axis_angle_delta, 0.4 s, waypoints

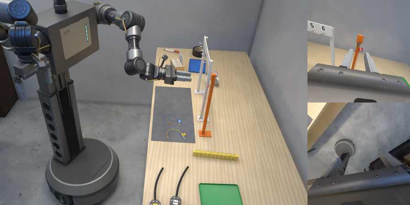R 362 -473 523, 0 0 -100, 0 -100 0, 110. L 742 111 386, 87 48 -10, 48 -88 0, 34. Base. Camera 1168 -1036 1157, -37 70 -61, 87 50 3

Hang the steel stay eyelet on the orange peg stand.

right position: 0.1 0.2 0.1; rotation: -0.98 -0.18 0.05 0.1
left position: -0.8 -0.2 0.1; rotation: -0.17 0.27 0.95 0.6
base: 0.0 0.0 0.0
